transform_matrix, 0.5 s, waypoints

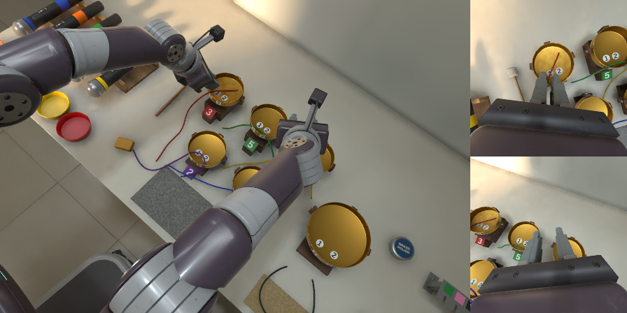R 785 -101 186, 71 32 -64, 55 -81 21, 30. L 735 146 126, 50 -7 -86, -31 -95 -10, 13. Camera 401 -199 749, 34 22 -91, 71 -69 10
right matrix: 0.449 0.549 0.705 0.785 0.495 -0.810 0.315 -0.101 0.744 0.208 -0.635 0.186; gripper: 0.030
left matrix: 0.810 -0.309 0.499 0.735 -0.318 -0.946 -0.070 0.146 0.494 -0.102 -0.864 0.126; gripper: 0.013

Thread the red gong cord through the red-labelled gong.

right matrix: 0.448 0.549 0.705 0.785 0.495 -0.810 0.315 -0.102 0.744 0.208 -0.635 0.186
left matrix: 0.683 -0.538 0.493 0.755 -0.561 -0.819 -0.117 0.136 0.467 -0.197 -0.862 0.086
